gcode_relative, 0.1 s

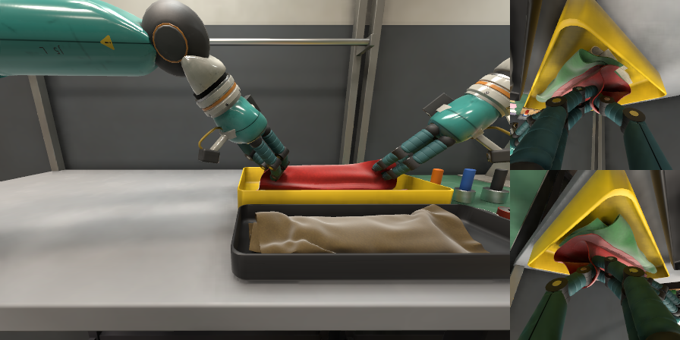R 531 -250 63, 43 53 -73, -78 63 0, 0, tips 0 -2 145, 12 3 146, -12 5 148. L 528 -35 62, 42 -53 -73, 79 61 0, 0, tips 0 3 146, 12 -4 147, -12 -5 147. Base. Head 0 13. Camera 193 0 135, 98 0 -22, 0 -100 0

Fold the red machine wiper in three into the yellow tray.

T1 G91 G1 X-2.5 Y-0.2 Z-2.9 A-0.1 B0.4 C0.2 S0.1
T2 G91 G1 X-2.8 Y-0.3 Z-2.8 A0.5 B0.4 C-0.2 S0.1
